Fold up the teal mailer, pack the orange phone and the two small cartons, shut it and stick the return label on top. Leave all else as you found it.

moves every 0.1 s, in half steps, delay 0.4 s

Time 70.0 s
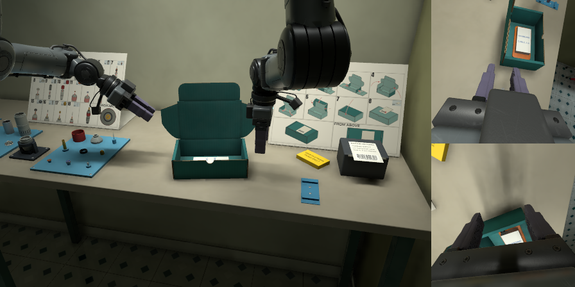C527 R537613465500600500474500403074e536529379 L452598489577564499499500400031e383534421

R598522546501554498500
R591520543500550500500
R556512527498530499500
R520504510
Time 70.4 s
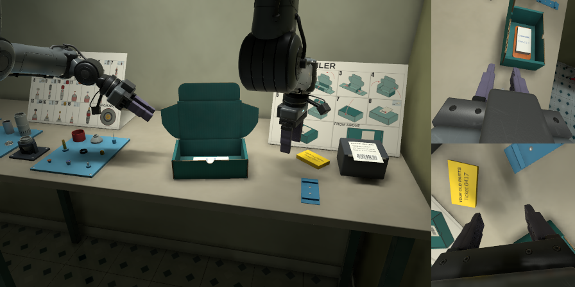C527 R559617471499600500442500419074e525534392 L452598489577564500499500400031e383534421

R500502500501500498500
hold
hold
hold
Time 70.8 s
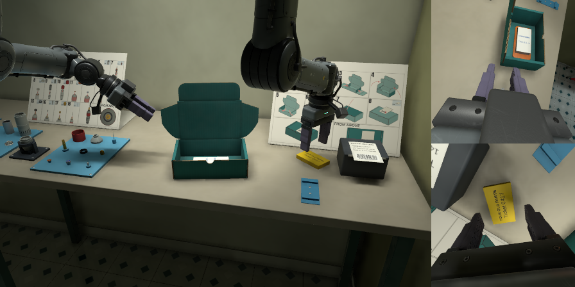C527 R577621479499600500418499443074e529539408 L452598489577564500499500400031e383534421

hold
R501522503e503502510
R502544505
R500548504
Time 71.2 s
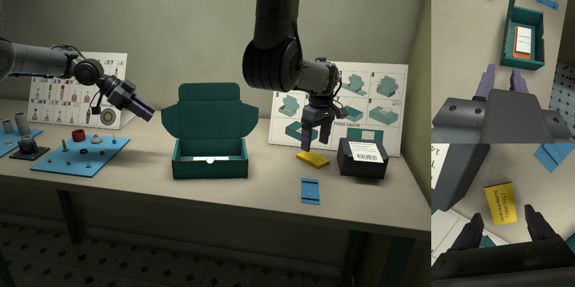C527 R577621479500600500418500443074e529539408 L452598489577564500499500400031e383534421

R500544500
R500532500
R500520500
hold
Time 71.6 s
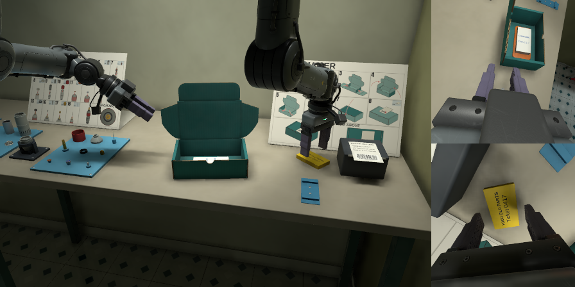C527 R577627480500600500418500443074e530539409 L452598489577564500499500400031e383534421

hold
R500500500500500500496
hold
hold
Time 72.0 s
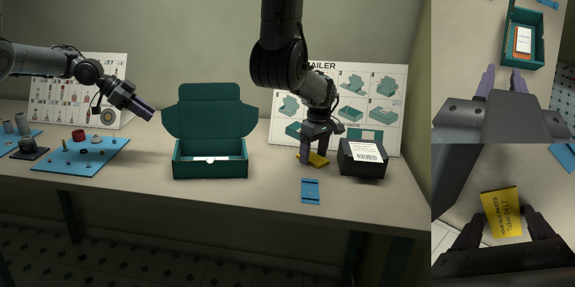C527 R577634480500600500418500443074e533539412 L452598489577564500499500400031e383534421

hold
R500500500500502500496
hold
R500500500500500500496
hold
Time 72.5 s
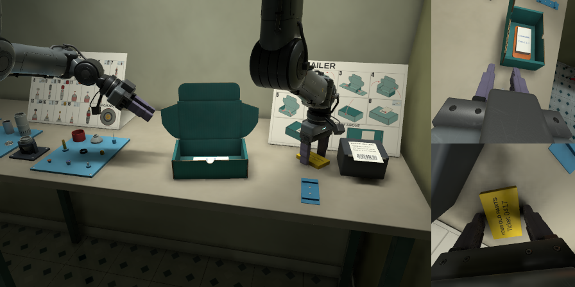C527 R577634480500600500418500443070e533539412 L452598489577564499499500400031e383534421

R500500500500500500496
hold
R500500500500500500496
hold
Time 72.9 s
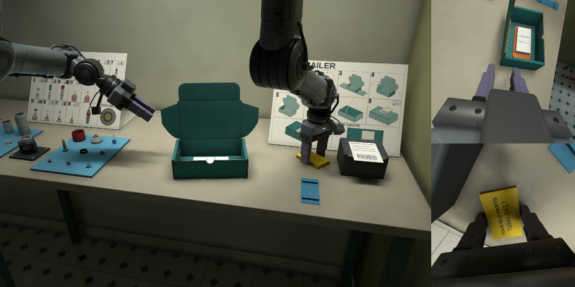C527 R577634480500600500418500443062e533539412 L452598489577564500499500400031e383534421

R500500500500500500496
hold
hold
hold
